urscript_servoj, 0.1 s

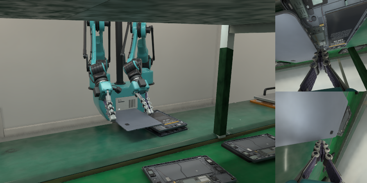R joints 18 39 137 17 48 64, 736 -346 73, 71 0 -71, 71 3 71, 0. L joints -34 48 128 -31 55 -135, 731 -161 72, 71 3 -71, -3 100 1, 0. Torso joints 24. Camera 1630 -668 403, -87 43 -22, 44 90 0
servoj([0.3095, 0.6860, 2.3840, 0.2997, 0.8304, 1.1162]) # right
rq_move(255) # right
servoj([-0.5896, 0.8431, 2.2314, -0.5368, 0.9610, -2.3502]) # left
rq_move(255) # left
set_torso([0.024])

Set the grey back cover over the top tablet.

servoj([0.1904, 0.6419, 2.4215, 0.2225, 0.8123, 1.2480]) # right
servoj([-0.5008, 0.7500, 2.3186, -0.4772, 0.9228, -2.4372]) # left
